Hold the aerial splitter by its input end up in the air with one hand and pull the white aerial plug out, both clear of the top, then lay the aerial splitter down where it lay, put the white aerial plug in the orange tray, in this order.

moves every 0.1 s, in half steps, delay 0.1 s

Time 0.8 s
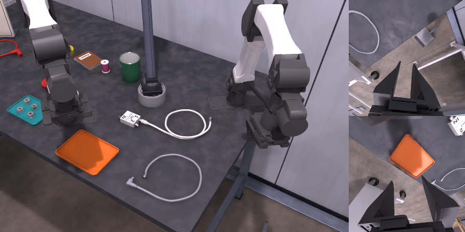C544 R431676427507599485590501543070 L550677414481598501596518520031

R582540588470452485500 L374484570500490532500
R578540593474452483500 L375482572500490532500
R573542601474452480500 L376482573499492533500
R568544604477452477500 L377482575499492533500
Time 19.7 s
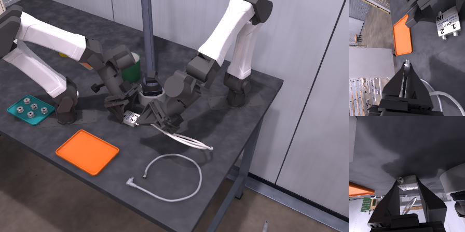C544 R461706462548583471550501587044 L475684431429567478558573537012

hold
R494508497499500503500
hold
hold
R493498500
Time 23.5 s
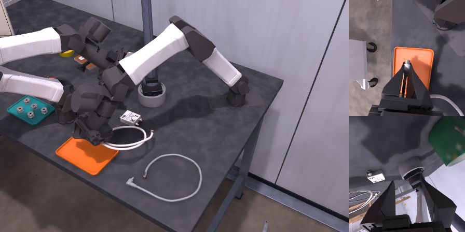C544 R458687485571569509516471595064 L427701428454588490559538571012

L506548499500500500500
L503530498
L504520500501500497500
hold
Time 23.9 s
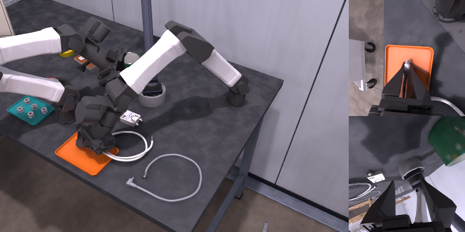C544 R458687485571569509516471595064 L427706428453588490559540571012

hold
hold
hold
hold
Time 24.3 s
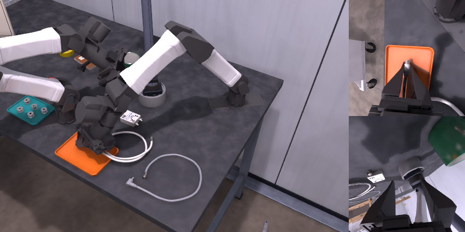C544 R458687485571569509516471595064 L427706428453588490559540571012

hold
hold
L508522502501500495512
hold
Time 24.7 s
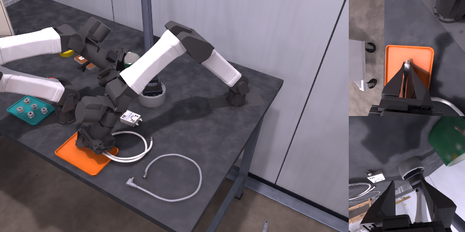C544 R458687485571569509516471595064 L427706428453588490559540571012

hold
L516526504
L517522506
L518512508
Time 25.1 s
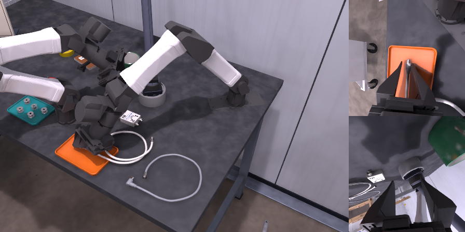C544 R458687485571569509516471595064 L426706427451587489558542570023

L524496509
L529470510
L531442509
L527418507
L521412504
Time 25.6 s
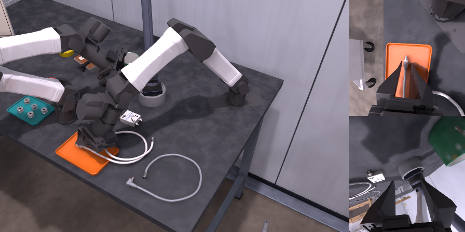C544 R458687485571569509516471595064 L431701429455589491560537571024

L514426501
L510450501
L507472500
hold
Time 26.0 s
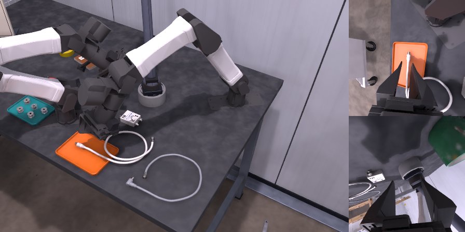C544 R458687485571569509516471595064 L433691430455589491560538571024

hold
hold
L500490496
hold
hold
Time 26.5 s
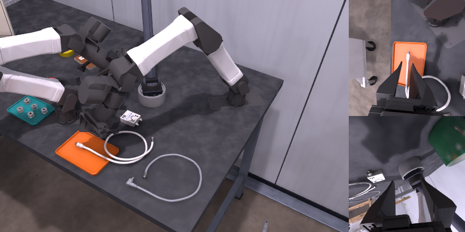C544 R458687485571569509516471595064 L433690430455589491560537571024

hold
hold
hold
hold
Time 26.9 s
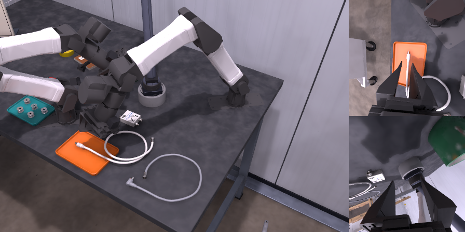C544 R458687485571569509516471595064 L433690430455589491560537571024

hold
hold
hold
hold
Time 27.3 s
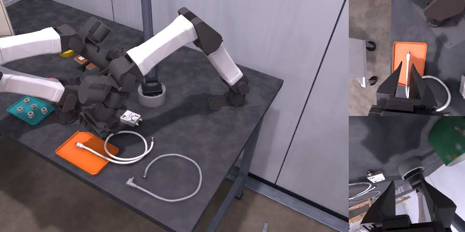C544 R458687485571569509516471595064 L433690430455589491560537571024

done
